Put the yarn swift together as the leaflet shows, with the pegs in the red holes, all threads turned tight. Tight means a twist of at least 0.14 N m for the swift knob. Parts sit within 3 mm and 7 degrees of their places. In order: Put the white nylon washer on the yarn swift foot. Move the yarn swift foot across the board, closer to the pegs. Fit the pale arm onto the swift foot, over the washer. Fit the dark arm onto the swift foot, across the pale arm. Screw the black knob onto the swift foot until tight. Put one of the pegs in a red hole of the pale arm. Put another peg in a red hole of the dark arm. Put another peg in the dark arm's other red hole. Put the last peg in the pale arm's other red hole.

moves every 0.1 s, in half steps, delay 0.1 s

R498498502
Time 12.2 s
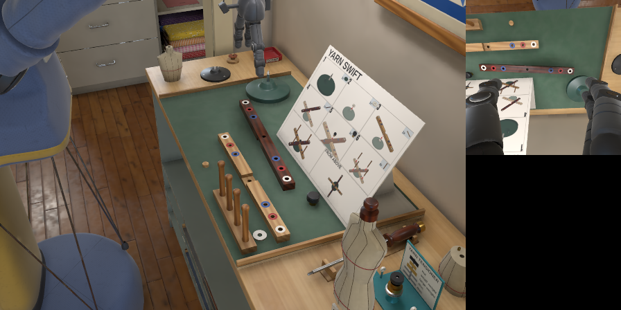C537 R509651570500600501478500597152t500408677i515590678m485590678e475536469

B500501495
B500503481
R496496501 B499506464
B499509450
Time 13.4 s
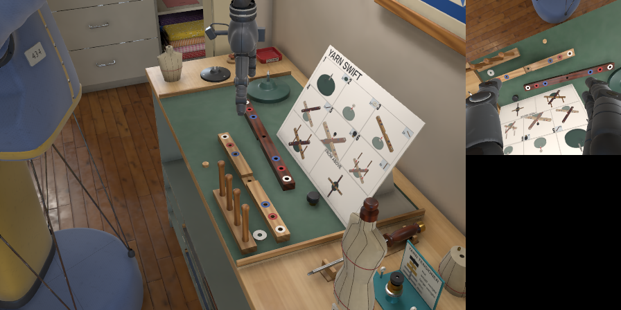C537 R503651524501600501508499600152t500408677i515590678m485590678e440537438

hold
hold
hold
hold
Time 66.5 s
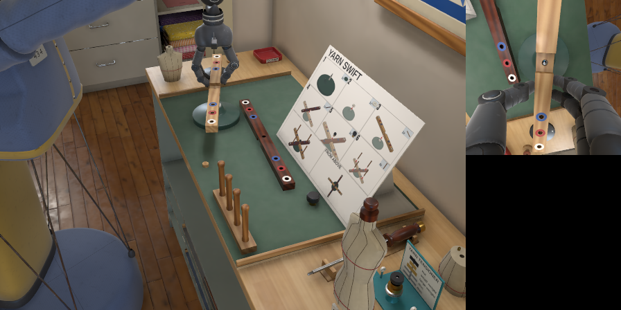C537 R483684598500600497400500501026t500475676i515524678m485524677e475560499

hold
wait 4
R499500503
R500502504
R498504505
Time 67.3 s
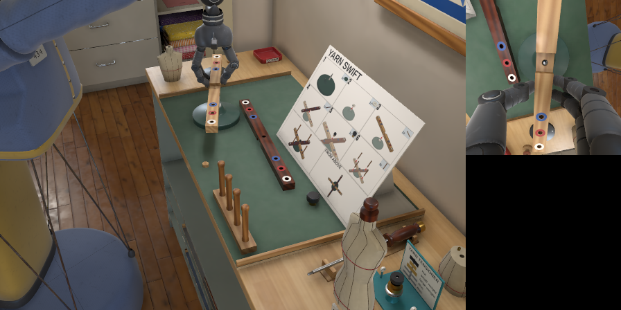C537 R483684598500600497400500501026t500475676i515524678m485524677e475560499

R498506505
R500506504
R499506503
R498508501
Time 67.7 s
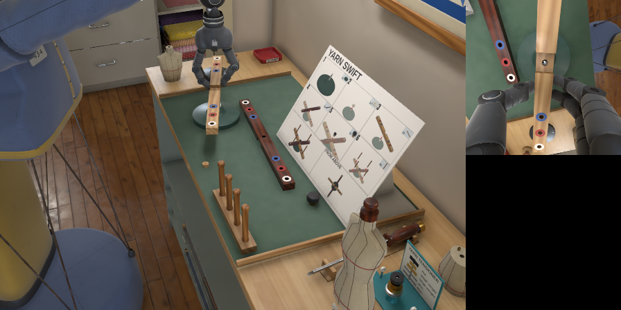C537 R483686599500600497400500501026t500475676i515524678m485524677e476562500

R498508501
R499508503
R499508503
R498508501
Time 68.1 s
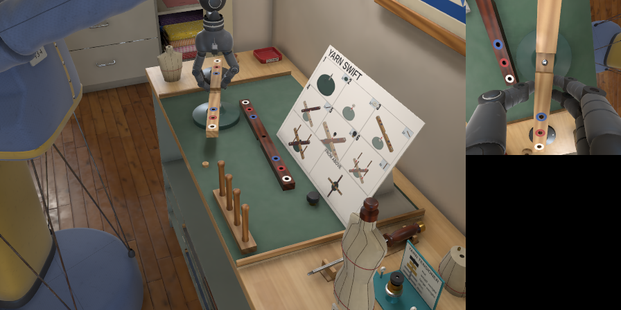C537 R483689599500600497400500501026t500475676i515524678m485524677e476563500

R498508501
R498508501
R497508504
R497508504
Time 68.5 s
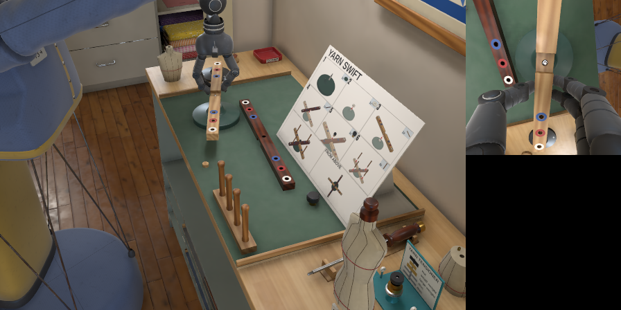C537 R483691599500600497400500501026t500475676i515524678m485524677e477565500

R499508503
R498508501
R498508501
R499508503
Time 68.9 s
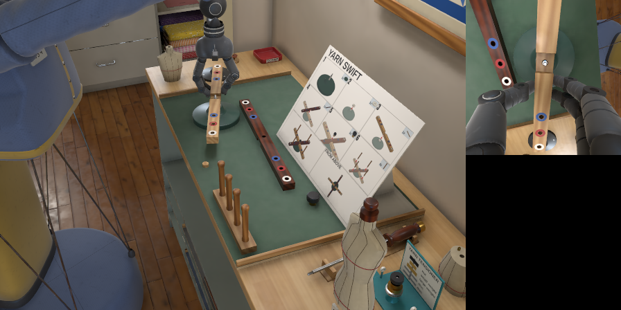C537 R483694599500600497400500501026t500475676i515524678m485524677e478567501

R499508503
Re501502502
R498500501
hold
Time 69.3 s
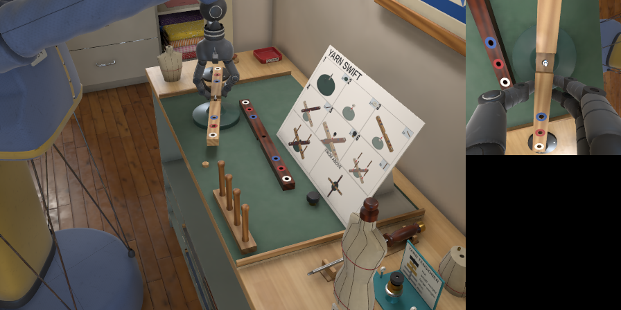C537 R483695599500600498400500501026t500475676i515524678m485524677e478568501

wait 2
Rt500512496i500490497m500491497
Rt500499500i500499500m500499500
Rt500499500i500501500m500501500
Rt500498500i500503500m500503500
Rt500497500i500504500m500504500
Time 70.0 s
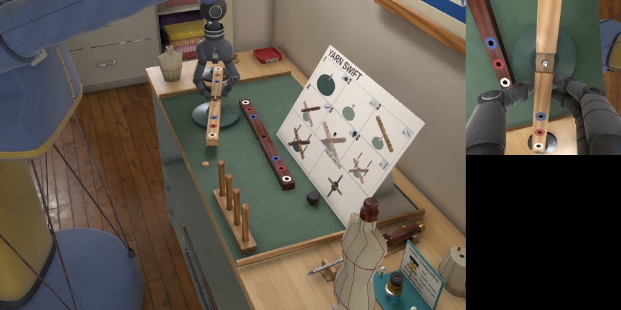C537 R483695599500600497400500501029t500473676i515525678m485524677e478568501

Rt500495500i500506500m500505500
Rt500495500m500505500
hold
hold
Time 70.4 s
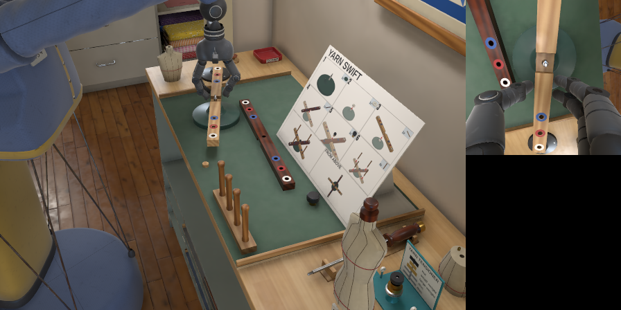C537 R483695599500600497400500501039t500469676i515530678m485529678e478568502

hold
Rm500500501
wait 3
R496478502
R498456501
R508442494
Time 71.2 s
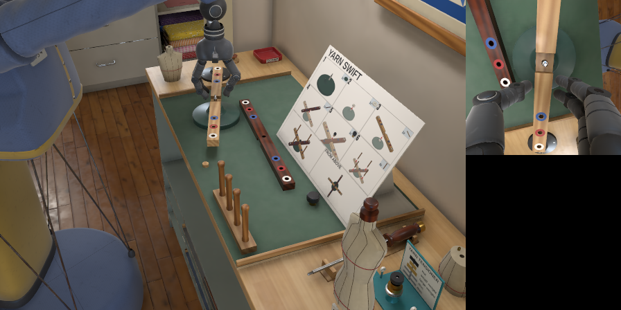C537 R483695599500600497400500501042t500467676i515531678m485531678e478567501

R519444484502498499500t500498501i500502500m500502500e484466470
R544460462503494501500e486476451
R566482438503492501500e491494438
R576510423502488499500t500499500e497510431
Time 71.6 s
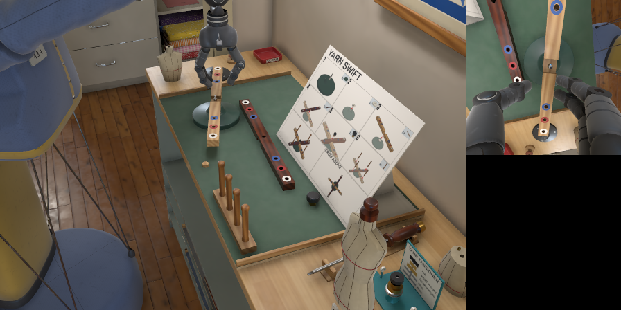C537 R488683594500600498400500499044t500466677i515533678m485532678e474559494

R579528415502484499500e499518432
R577540414502482499500e501524440
R568544420500480500500
R556538434499480498500
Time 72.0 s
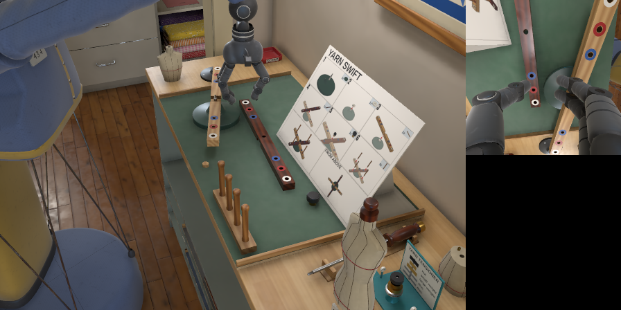C537 R506688576499600500401500488046t500465677i515533678m485533679e474562480

R543528451499484498500
R523528474499490498500
R508532490
R502522499499498498500
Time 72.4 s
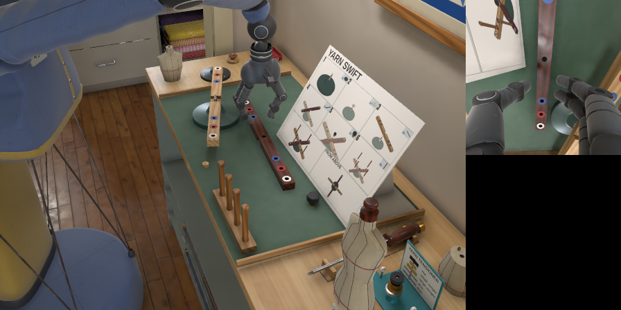C537 R516696564499600500403499476046t500465677i515533678m485533679e474567474

R500508500
hold
hold
hold
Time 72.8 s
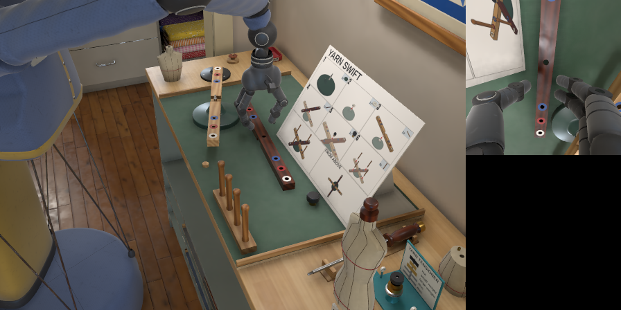C537 R516700564500600500403500475046t500465677i515533678m485533679e475569474

hold
R495518503
R493536503500502500500t500501500i500499500m500499500
R495536503t500504499i500497499m500496499
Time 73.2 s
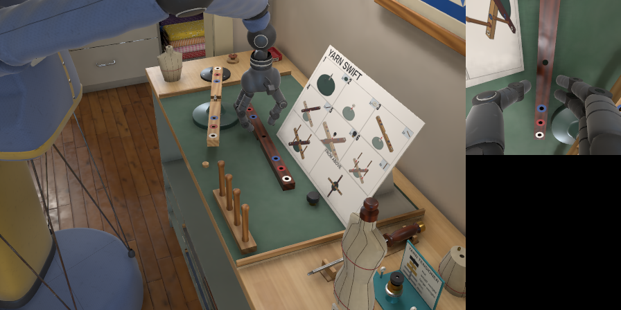C537 R516702564500600500403500475046t500465677i515533678m485533679e475570474

R496526502t500501500i500499500m500499500
R499512503t500504499i500497499m500496499
R499502503t500500501i500500501m500501500
hold
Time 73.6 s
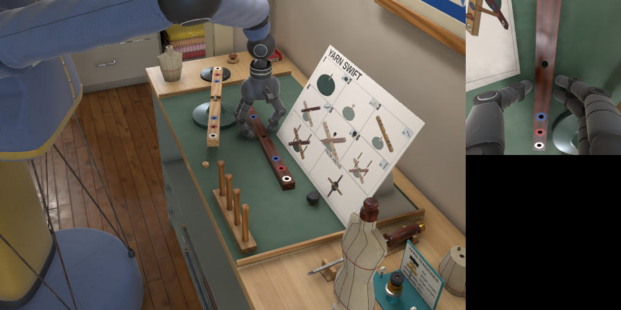C537 R516708564500600500403500476040t500468676i515531678m485530678e477574474

Rt500499500
Rt500504500i500496500m500496500
Rt500506500i500494500
Rt500505500m500495500
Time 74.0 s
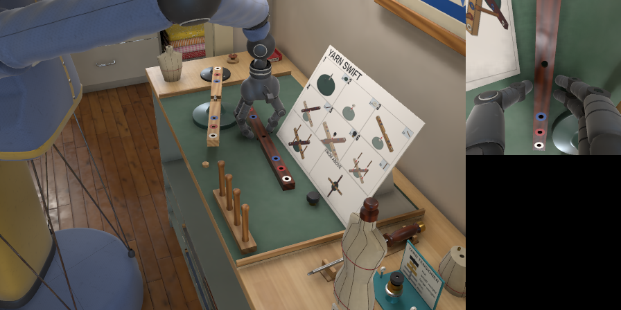C537 R516708564500600500403500476038t500469677i515531679m485530678e477574474

Rt500505500i500494500m500495500
Rt500506500i500494500m500495500
Ri500494500m500495500
Rt500505498i500496498m500497499
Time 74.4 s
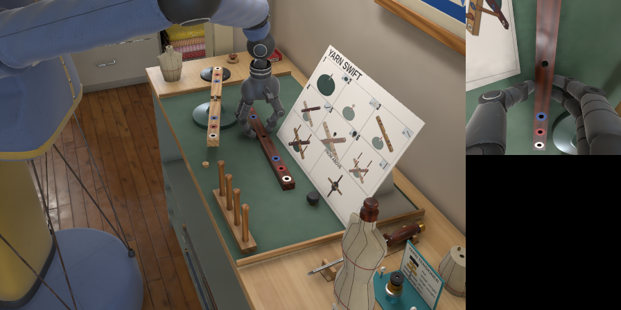C537 R516707564500600500403500476029t500473678i515525679m485525678e477574474

Rt500514495i500489496m500491497
Rt500523490i500482493m500484494
Rt500526489i500480493m500482494
Rm500481493
Ri500480492
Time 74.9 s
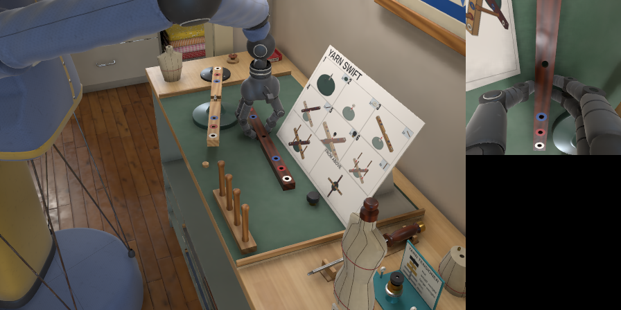C537 R516708564500600500403500476026t500475676i515524678m485524678e477574474

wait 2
R499478503e495484503
R497454504
R492424506499494498500
R481404511500488500500
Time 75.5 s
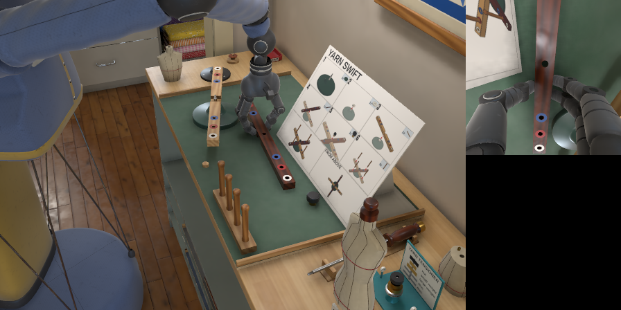C537 R516703564500600500403500476026t500475676i515523678m485523677e475570474

R463398524498476501500
R445410534498462501500e474432519
R429432537498452501500e475440518
R418458532498448501500e480456514
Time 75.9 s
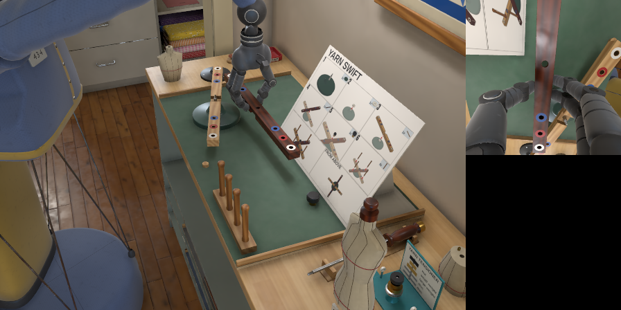C537 R508683568500600500409501458026t500475676i515523678m485523677e470556474

R408478530500442500500e484468512
R406488526500440500500e488474512
R400492527499438503500e490476516
R405492529499442503500e490476520
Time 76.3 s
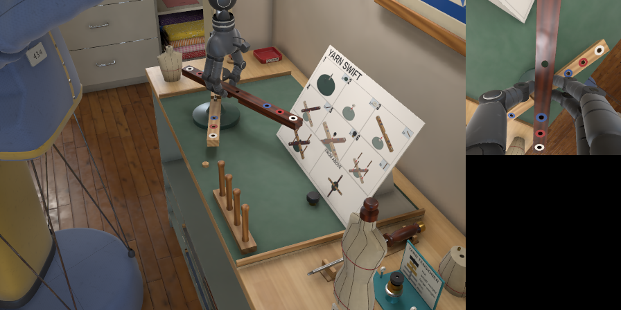C537 R489678574501600500435501424026t500475676i515523678m485523677e465547477

R415494526500446500500e492480521
R435494526500452500500e494484520
R463498530500456500500e498490529
R490504536499460498500
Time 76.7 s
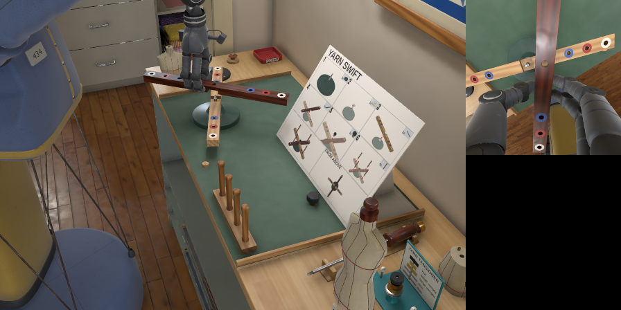C537 R471677580501600500471500404026t500475676i515523678m485523677e463542482

R507510534499468498500
R511516528499474498500
R508524516501486497500
R500530509501494497500
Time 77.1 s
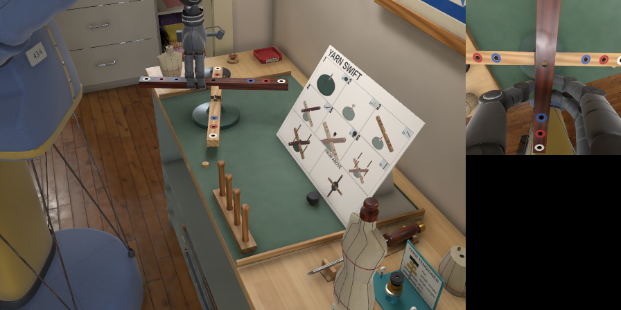C537 R471679586502600500494500400026t500475676i515523678m485523677e464542491

R497520504
R499504503
hold
hold
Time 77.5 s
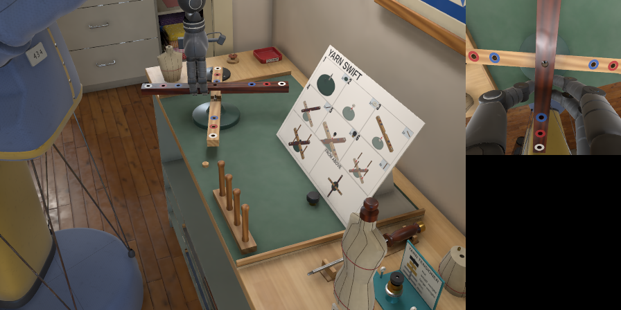C537 R472684587503600500499500400026t500475676i515523678m485523677e466545492

R498498501
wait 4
R499498503499500498500
R499502503
R499504503
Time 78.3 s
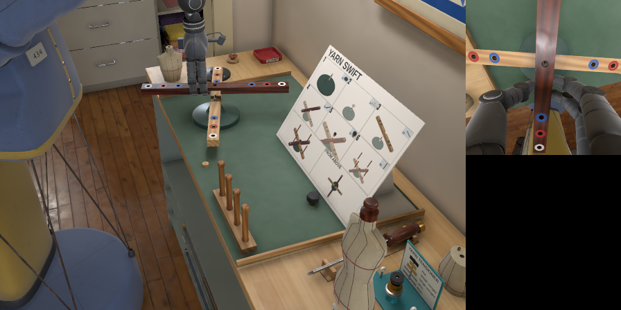C537 R472684587503600500499500400026t500475676i515523678m485523677e466545492

R499504503
R498504501
R498506501
R499508503
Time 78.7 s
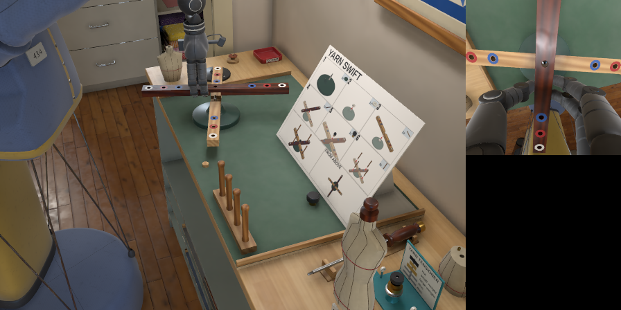C537 R472685587503600500499500400026t500475676i515523678m485523677e467546493

R499508503
R499508503499500498500
R496506502
R496506502
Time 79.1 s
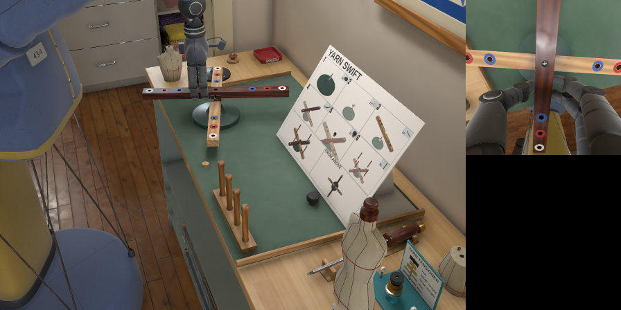C537 R472688587504600500499500400026t500475676i515523678m485523677e468548494

R497508504
R499508503
R499508503
R498508501e504506503
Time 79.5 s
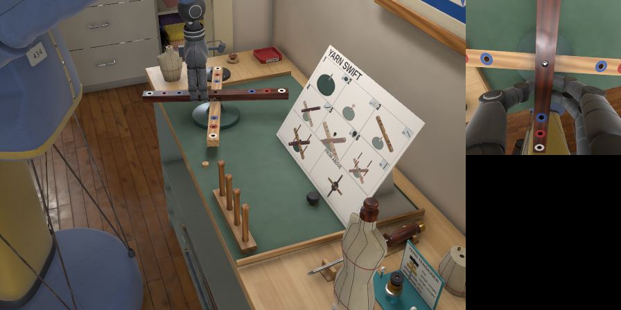C537 R472690587504600500499500400026t500475676i515523678m485523677e469549494

R496508502e504506503
R497508504e505508502
R499508503e505510502
R498508501e504510500
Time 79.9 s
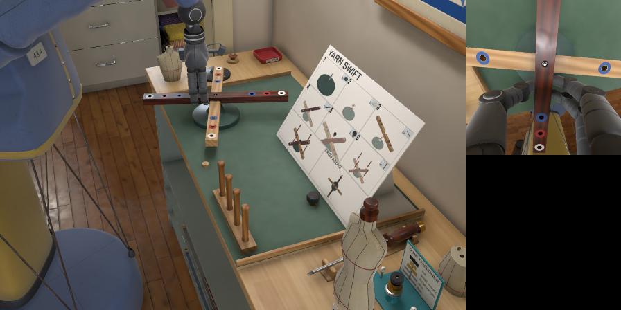C537 R472693587504600500499500400026t500475676i515523678m485523677e470550495

R498510501e504510500
R499498503
hold
hold
